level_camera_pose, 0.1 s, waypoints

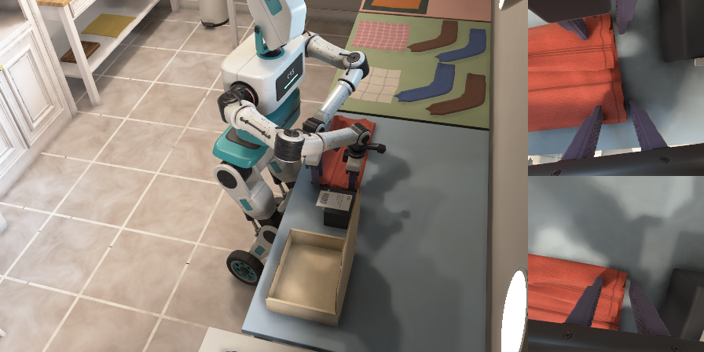R 235 1428 1420, -2 100 8, -29 7 -95, 46. L 108 1428 1457, 7 100 6, -29 8 -95, 47. Base. Camera 1452, -5 69 72, 100 7 0
R559857605498600508471507405046 L527857614507600506471508405047 B500500500

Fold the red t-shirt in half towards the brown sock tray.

R559859605 L527859614507600506471508405047
